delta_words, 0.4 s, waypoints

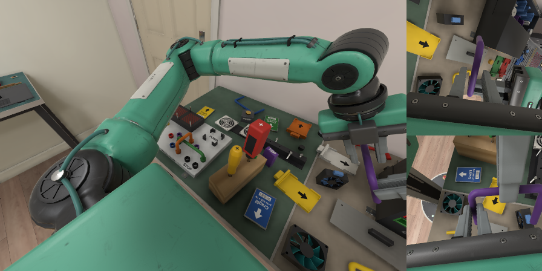R 342 278 127, -58 79 17, 34 5 94, 10. L 335 250 185, 56 79 -25, 69 -61 -39, 26. Base. Camera 475, 0 71 70, 100 0 0

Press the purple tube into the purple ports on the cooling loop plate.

R right 0 close 10 L right 1 down 2 near 1 tipaway 0 B500500500
